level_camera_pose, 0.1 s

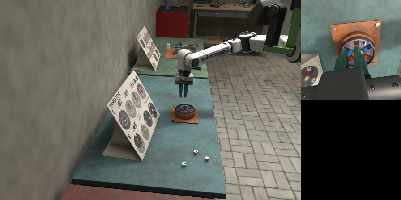R 192 688 1410, 0 100 0, 100 0 -4, 16. Base. Camera 799, 0 46 89, 100 -1 0
R548672603500600500600500496016 B500500500

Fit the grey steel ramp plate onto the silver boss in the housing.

B517460520
